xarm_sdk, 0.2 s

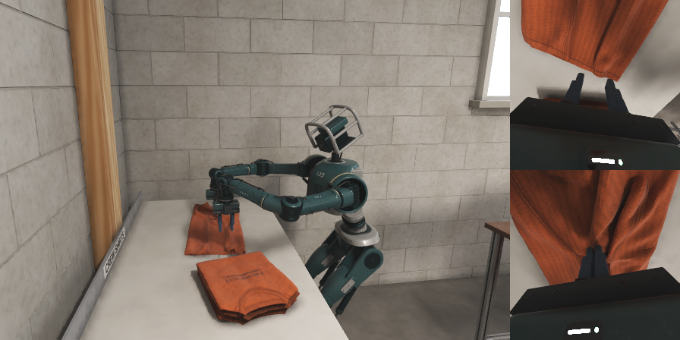R 604 -221 850, 0 1 -100, -100 -8 0, 3. L 580 184 916, 1 0 -100, -99 -12 0, 40. Base. Camera 670 1663 1527, -14 -96 -23, -99 14 0
right.set_servo_cartesian([604.0, -220.6, 850.4, -179.8, 0.5, -85.7])
right.set_gripper_position(23)
left.set_servo_cartesian([579.7, 183.7, 915.8, -179.7, -0.1, -83.0])
left.set_gripper_position(306)
base.move(0.0, 0.0, 0.0)

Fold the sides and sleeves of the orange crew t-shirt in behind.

right.set_servo_cartesian([610.8, -227.9, 852.4, -178.7, 0.2, -89.2])
right.set_gripper_position(0)
left.set_servo_cartesian([579.7, 183.7, 915.7, -179.7, -0.1, -83.0])
base.move(0.2, -0.1, 0.0)
